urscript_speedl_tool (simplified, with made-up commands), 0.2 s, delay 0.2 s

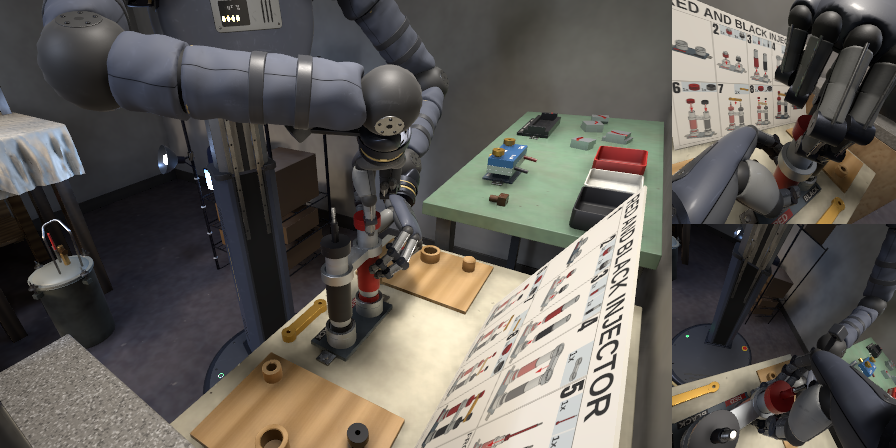R 33 281 542, 0 100 0, -3 0 100, 47, tips 15 16 124, 24 78 125, 6 78 125, -10 40 66, -22 39 59. L 36 370 545, -67 57 -47, -57 0 82, 30, tips 16 -23 124, 25 -68 126, 7 -69 125, -10 -43 56, -22 -41 51. Base. Camera 475, -3 47 88, 100 6 0

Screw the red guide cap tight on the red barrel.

right: speedl(in_tool([-0.006, 0.005, -0.001, 0.01, -0.01, -2.20]), a=5)
right: rq_move(129)
right: set_thumb([0.000, 0.000, 0.000])
right: set_index([0.000, 0.000, 0.000])
right: set_middle([0.000, 0.000, 0.000])
right: set_ring([0.000, 0.000, 0.000])
right: set_little([0.000, 0.000, 0.000])
left: speedl(in_tool([0.000, 0.000, 0.000, 0.00, 0.00, 0.00]), a=5)
left: rq_move(215)
left: set_thumb([0.000, 0.000, 0.000])
left: set_index([0.000, 0.000, 0.000])
left: set_middle([0.000, 0.000, 0.000])
left: set_ring([0.000, 0.000, 0.000])
left: set_little([0.000, 0.000, 0.000])
set_base([0.000, 0.000, 0.00])
